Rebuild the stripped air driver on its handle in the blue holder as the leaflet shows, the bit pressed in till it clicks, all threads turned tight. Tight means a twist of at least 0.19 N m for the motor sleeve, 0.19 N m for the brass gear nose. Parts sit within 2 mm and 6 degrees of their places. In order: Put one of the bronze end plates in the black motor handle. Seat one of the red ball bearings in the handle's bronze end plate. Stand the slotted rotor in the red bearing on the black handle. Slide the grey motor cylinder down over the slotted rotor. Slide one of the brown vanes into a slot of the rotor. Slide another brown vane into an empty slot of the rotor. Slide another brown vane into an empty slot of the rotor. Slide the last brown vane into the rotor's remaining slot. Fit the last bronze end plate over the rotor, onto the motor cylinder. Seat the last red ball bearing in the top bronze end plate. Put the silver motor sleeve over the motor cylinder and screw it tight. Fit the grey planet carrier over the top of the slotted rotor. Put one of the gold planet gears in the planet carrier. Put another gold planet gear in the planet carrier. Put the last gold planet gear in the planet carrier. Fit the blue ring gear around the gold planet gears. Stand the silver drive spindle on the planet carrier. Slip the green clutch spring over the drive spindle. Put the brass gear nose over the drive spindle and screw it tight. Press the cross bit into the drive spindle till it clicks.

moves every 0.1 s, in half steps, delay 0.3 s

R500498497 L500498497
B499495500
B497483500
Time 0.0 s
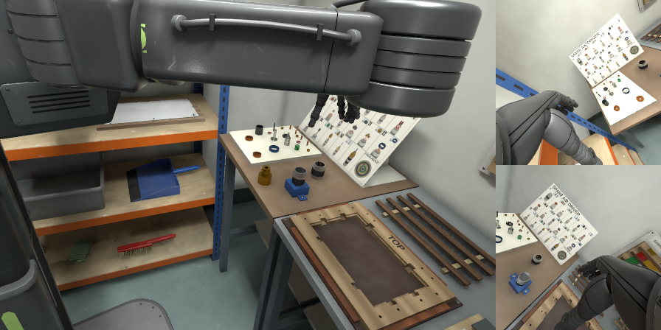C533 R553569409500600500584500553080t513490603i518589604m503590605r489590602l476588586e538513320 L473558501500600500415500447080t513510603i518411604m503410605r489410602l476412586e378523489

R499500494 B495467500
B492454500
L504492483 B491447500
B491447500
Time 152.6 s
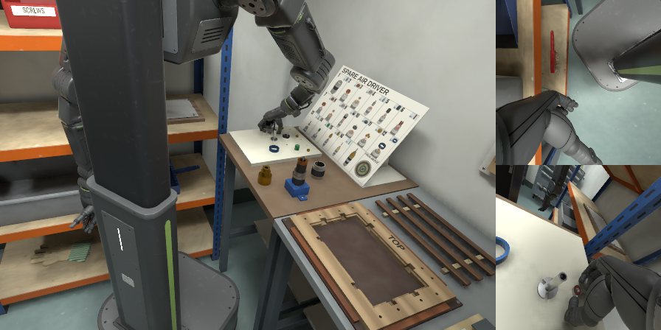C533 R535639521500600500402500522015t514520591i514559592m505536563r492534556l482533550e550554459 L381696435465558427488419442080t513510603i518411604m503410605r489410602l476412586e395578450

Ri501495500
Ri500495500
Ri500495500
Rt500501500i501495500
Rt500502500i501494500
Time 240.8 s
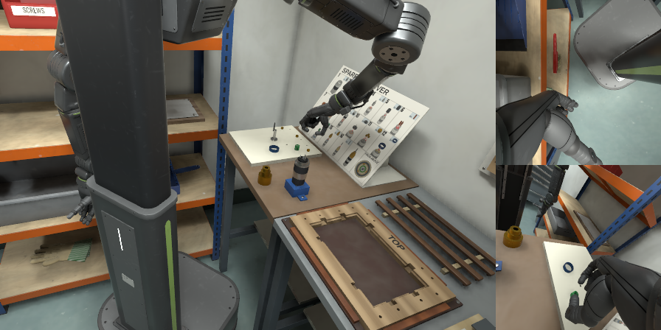C533 R565614480496600497412497547011t514522591i515556591m505536563r491534555l482533550e580524418 L381686435465558427488419442080t513510603i518411604m503410605r489410602l476412586e395568449

R510570535502544494500
R506564521502538494500
R503552511502530494500e478530516
R499532504501518496500
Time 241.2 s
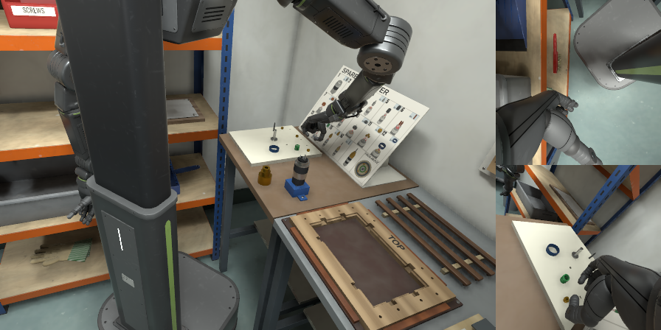C533 R569626491497600499431499572011t514522591i515556591m505536563r491534555l482533550e576531424 L381686435465558427488419442080t513510603i518411604m503410605r489410602l476412586e395568449

hold
hold
hold
hold
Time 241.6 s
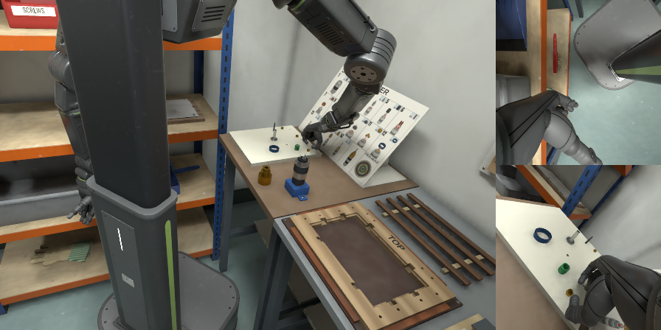C533 R570634494499600500444500583011t514522591i515556591m505536563r491534555l482533550e572537427 L381686435465558427488419442080t513510603i518411604m503410605r489410602l476412586e395568450

hold
R499508497
R497518497
R497522497
R496520499
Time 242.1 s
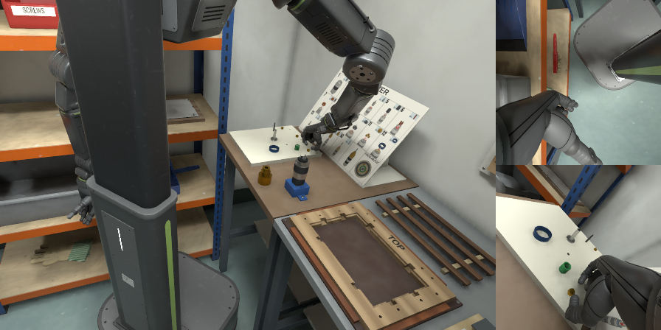C533 R570636494500600500446500584011t514522591i515556591m505536563r491534555l482533550e572538427 L381686435465558427488419442080t513510603i518411604m503410605r489410602l476412586e395568450

hold
hold
hold
hold
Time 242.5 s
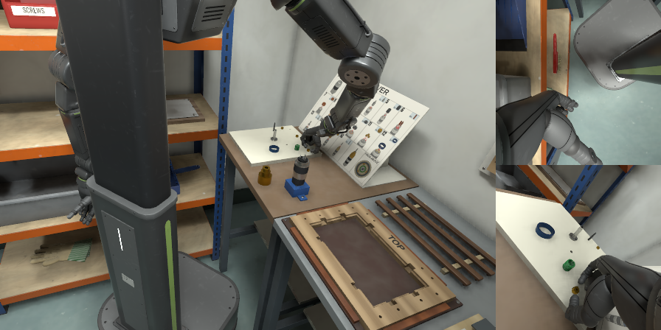C533 R570639494500600500446500584011t514522591i515556591m505536563r491534555l482533550e570540428 L381686435465558427488419442080t513510603i518411604m503410605r489410602l476412586e395568450

Rt500505500i500496501
hold
Ri500496501
Ri500495500
Rt500501500i500495500
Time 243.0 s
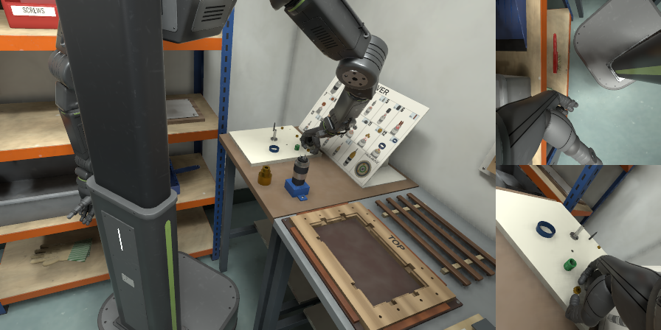C533 R569639494500600500446500584008t514524591i515554591m505536563r491534555l482533550e570541428 L381686435465558427488419442080t513510603i518411604m503410605r489410602l476412586e395568450

Rt500502500i500495500
Ri500495500
Rt500500499i500499499
Rt501503498i501497498m500500498r500500498l500500498
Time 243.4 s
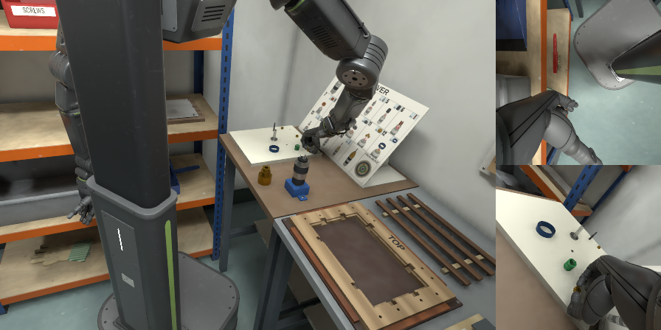C533 R569639494500600500446500584002t514527591i515549591m505536563r491534555l482533550e570541428 L381686435465558427488419442080t513510603i518411604m503410605r489410602l476412586e395568450

Rm500500497
R500494500t501504498i501496499r500500497
R500484500500494500500m500500497l501500498
R499468497501484498500t500504499r500500498
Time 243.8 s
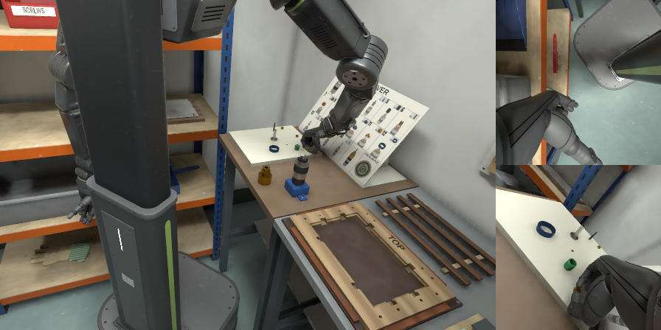C533 R569639494500600500446500584001t514528590i516547591m505536561r491534554l482533549e570541428 L381686435465558427488419442080t513510603i518411604m503410605r489410602l476412586e395568450

R496456492503470499500i500496498m500500497r500500498l501500498
R494448486502460501500r500500498l500500498
R493444477502454501500
R491444470502452501500m500500498r500501498l500501498
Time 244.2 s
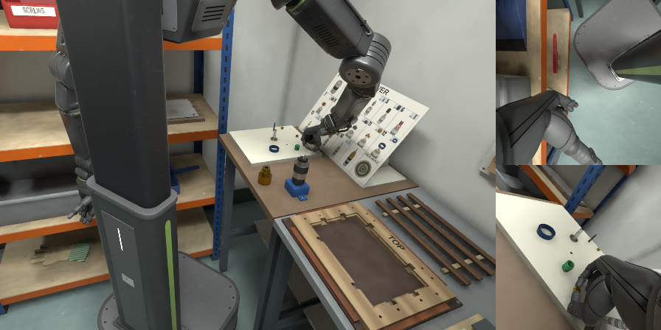C533 R569636493500600500442500581001t515528590i516547592m505537558r491534552l483533547e571539428 L381686435465558427488419442080t513510603i518411604m503410605r489410602l476412586e395568450

R488446465502452501500
R486448458502452501500e523462480
R483450453501452503500e522462478
R483452446501452503500e520462475
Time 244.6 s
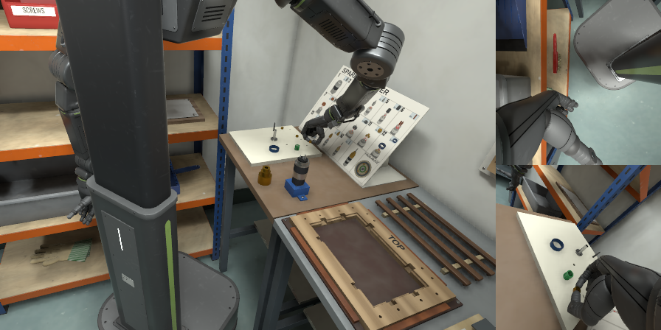C533 R569629490500600502425499566001t515528590i515547592m505537556r492534550l482533545e575534425 L381686435465558427488419442080t513510603i518411604m503410605r489410602l476412586e395568450

R481454441501452503500
R480456437501452503500
R477458432501450503500
R475460425501450503500
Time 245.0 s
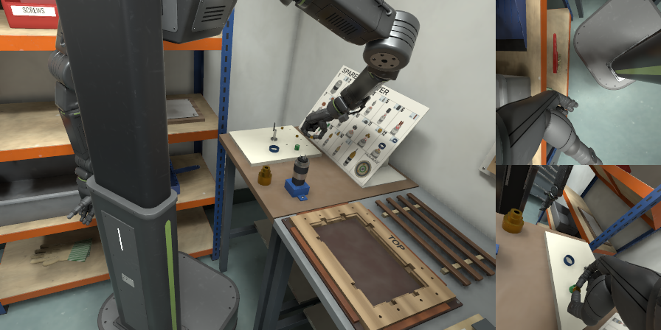C533 R566619482499600503408498540001t515528590i515547592m505537555r492534549l482534544e579527421 L381686435465558427488419442080t513510603i518411604m503410605r489410602l476412586e395568450

R473460418501450503500
R470462409499452502500
R467462399499452502500
R465468390499454504500
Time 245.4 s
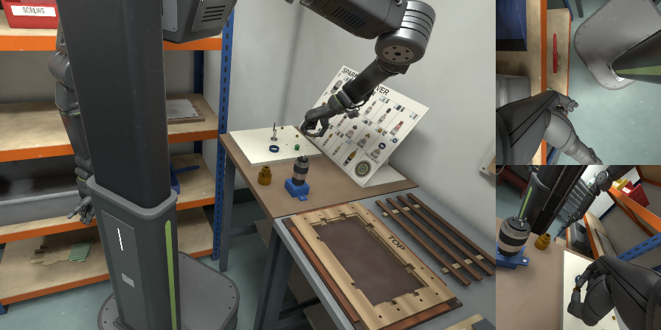C533 R563613472498600504401497516001t515528590i515547592m505537555r492534549l482534544e581522414 L381686435465558427488419442080t513510603i518411604m503410605r489410602l476412586e395568450

R463472385499456504500
R464482388499462504500e497466442
R467494399499470502500
R472510422499478502500
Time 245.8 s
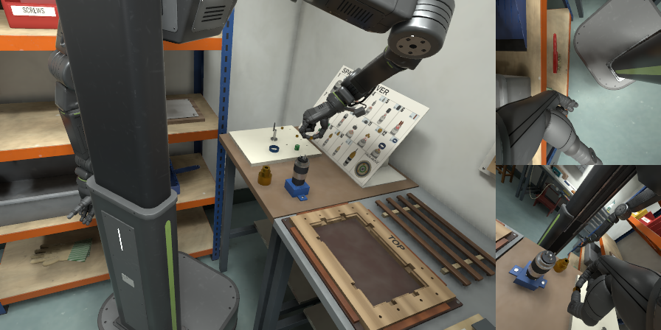C533 R558607456496600504401497488001t515528590i515547592m505537555r492534549l482534544e582516404 L381686435465558427488419442080t513510603i518411604m503410605r489410602l476412586e395568450

R480524450499486502500
R490526472499492502500
hold
hold
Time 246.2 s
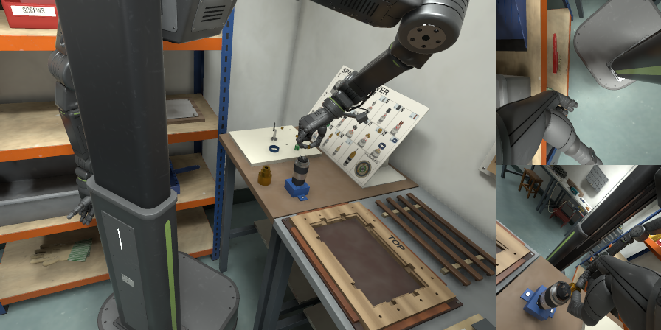C533 R553605439494600504405496469001t515528590i515547592m505537555r492534549l482534544e582511395 L381686435465558427488419442080t513510603i518411604m503410605r489410602l476412586e395568450

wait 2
R496502501497500501500
R496506501
R497508501495500503500
R497508501495500503500
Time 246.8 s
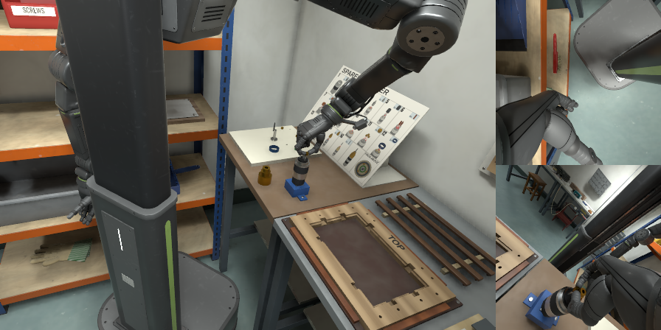C533 R552609435493600503406495466001t515528590i515547592m505537555r492535549l482534544e581512395 L381686435465558427488419442080t513510603i518411604m503410605r489410602l476412586e395568450

R497506501i501495497m500501499r500501499
R498506499
R498506499
R498506499
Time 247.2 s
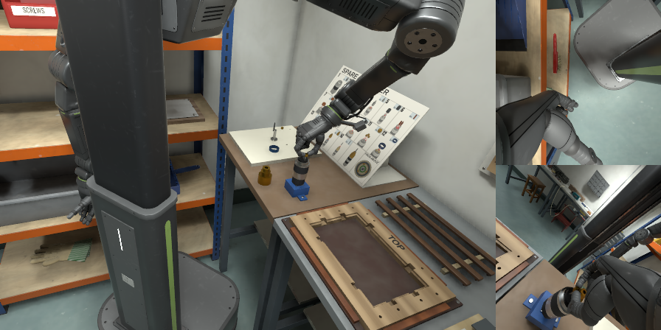C533 R551610435492600501406493466001t515528590i515547592m505537555r492535549l482534544e581514397 L381686435465558427488419442080t513510603i518411604m503410605r489410602l476412586e395568450

R497506501
R497506501
hold
R498502499
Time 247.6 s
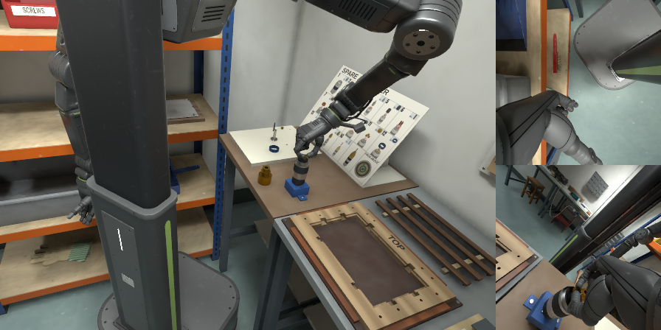C533 R551611435492600500406492466001t515528590i516547591m505538554r492535548l482534544e581515398 L381686435465558427488419442080t513510603i518411604m503410605r489410602l476412586e395568450

hold
hold
hold
R500502500
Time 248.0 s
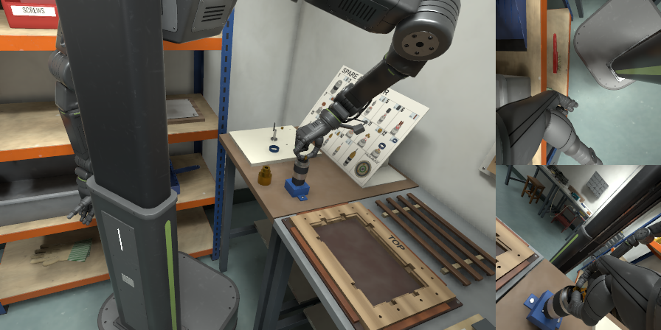C533 R551612435492600500406492466001t515528590i516547591m505538554r492535548l482534544e581515398 L381686435465558427488419442080t513510603i518411604m503410605r489410602l476412586e395568450

R500504500
R497506501
R497506501
hold
R498502499
hold
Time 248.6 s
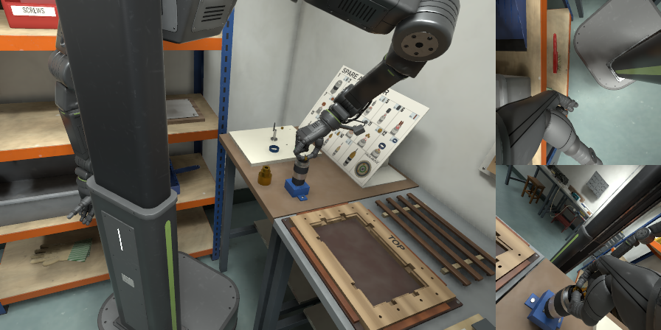C533 R551613435492600500406492466001t515528590i516547591m505538554r492535548l482534544e581516398 L381686435465558427488419442080t513510603i518411604m503410605r489410602l476412586e395568450

hold
Rt500502500i500497499
Rt500500501i500499500
Rt500499500i500501500
Rt500498500i500502500
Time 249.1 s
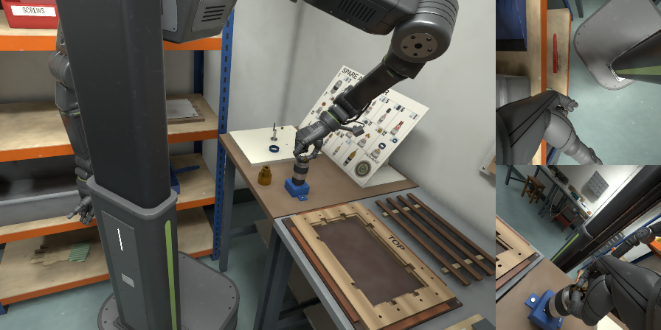C533 R551614435492600500406492466001t515528590i516547591m505538554r492535548l482534544e581516399 L381686435465558427488419442080t513510603i518411604m503410605r489410602l476412586e395568450

Rt500497499i500503499
Rt500497500
Rt500496500i499503500
Rt500499500i499504500m500499503r500500501l500499502
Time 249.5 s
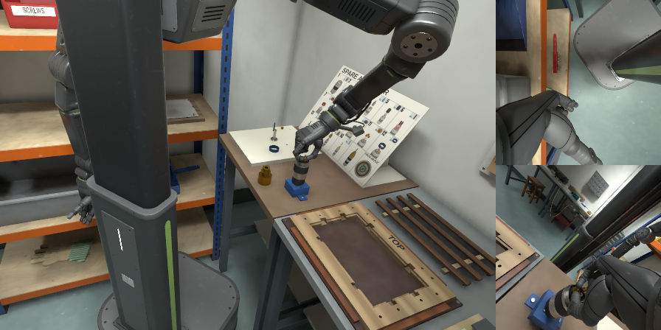C533 R551613435492600500406492466003t514527591i515548592m505538554r492535548l482534544e581516399 L381686435465558427488419442080t513510603i518411604m503410605r489410602l476412586e395568450

Rm500499504
Rr500500501
R500496500i500501500m500500503r500500502l500500503
R500488500m500500504
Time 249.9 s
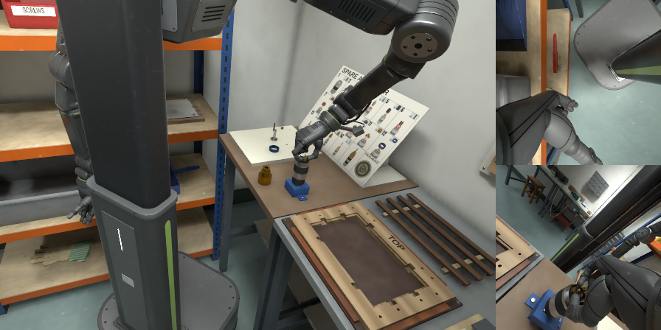C533 R551614435492600500406492466008t514523590i515552591m505537554r492535548l482534544e581516399 L381686435465558427488419442080t513510603i518411604m503410605r489410602l476412586e395568450

R497478501r500498503l500500503
R497468501m500500503r500498503
R497462501r500499504
R498458499r500500502l501500501
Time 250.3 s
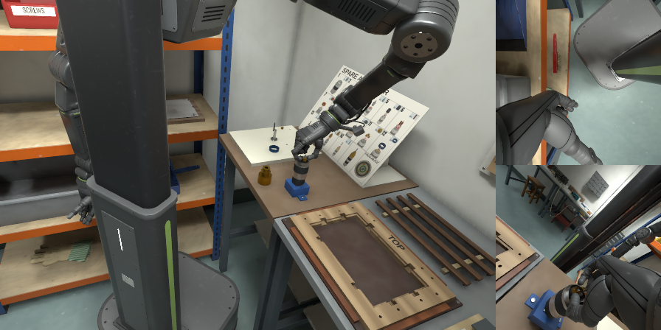C533 R551613435492600500406492466008t514524590i515554591m505536559r492535551l482533548e581516398 L381686435465558427488419442080t513510603i518411604m503410605r489410602l476412586e395568450

R498466499
R498478499r500500501
hold
hold
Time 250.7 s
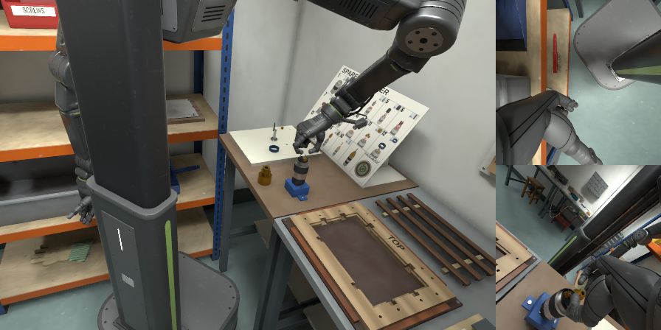C533 R551608435492600500406493466008t514524590i515554591m505536562r492533554l482533549e581512396 L381686435465558427488419442080t513510603i518411604m503410605r489410602l476412586e395568450

hold
R499490516500514500500t500498500i500502500
R499482531500530500500
R498480547501542498500
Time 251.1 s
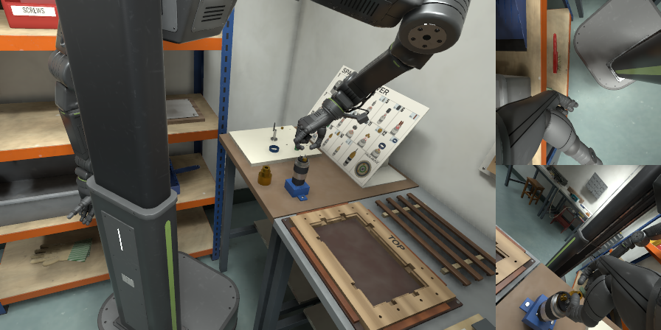C533 R551604435492600500406492466008t514524590i515554591m505536562r492533555l482533550e581511394 L381686435465558427488419442080t513510603i518411604m503410605r489410602l476412586e395568450

R497486556501546498500
R497492562501548498500
R496496566499548497500
R495500568499548497500
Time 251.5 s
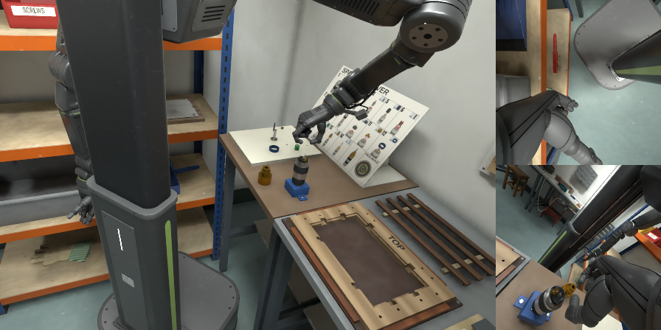C533 R551602440492600501402493482011t514522590i515556591m505536562r492533556l482533550e581510394 L381686435465558427488419442080t513510603i518411604m503410605r489410602l476412586e395568450

R497502570501548498500e504506520
R497504570501550498500e505506525
R498506573501550498500
R495508574499550497500
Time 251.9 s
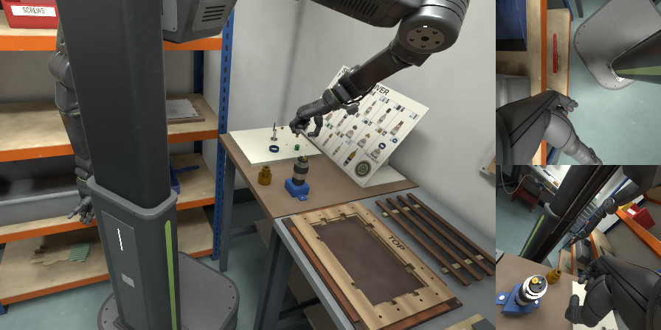C533 R551602450494600502400494507011t514522590i515556591m505536562r492533556l482533550e582511395 L381686435465558427488419442080t513510603i518411604m503410605r489410602l476412586e395568450

R497508575499548497500
R496510578501548498500
R497512581501548498500
R496514585501550498500
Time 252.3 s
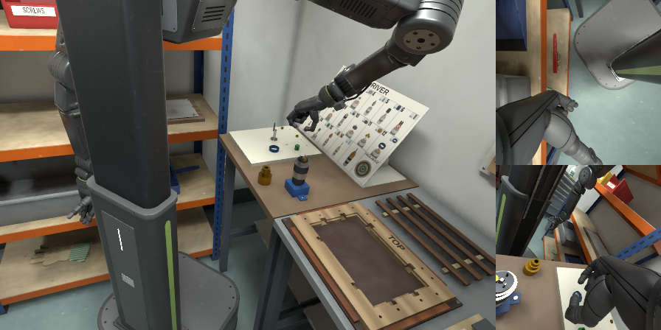C533 R551603462496600503406495535011t514522590i515556591m505536562r492533556l482533550e582513400 L381686435465558427488419442080t513510603i518411604m503410605r489410602l476412586e395568450

R496516587501550498500
R495518589499550497500
R496522593499548497500e499506582
R496524597499548497500e496506593
